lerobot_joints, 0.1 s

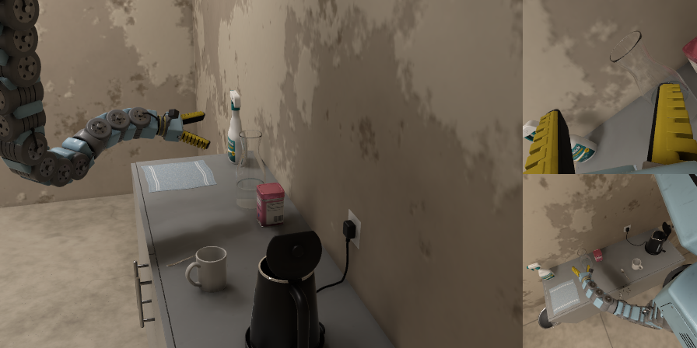R joints -47 0 -2 28 -58 -18 81, 628 277 257, 97 7 -23, -5 -88 -48, 92. Torso joints 487. Base. Camera 288 -1562 929, 25 88 -40, 96 -27 0
{"j1.pos": -46.9, "j2.pos": -0.2, "j3.pos": -1.5, "j4.pos": 27.6, "j5.pos": -57.8, "j6.pos": -17.5, "j7.pos": 81.3, "grip.pos": 100, "t1.pos": 486.8, "forward.pos": 0.0, "left.pos": 0.0, "turn_left.pos": 0.0}

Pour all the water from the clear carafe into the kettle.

{"j1.pos": -46.6, "j2.pos": -0.1, "j3.pos": 1.2, "j4.pos": 27.0, "j5.pos": -54.8, "j6.pos": -18.0, "j7.pos": 75.3, "grip.pos": 100, "t1.pos": 486.8, "forward.pos": 0.0, "left.pos": 0.0, "turn_left.pos": 0.0}
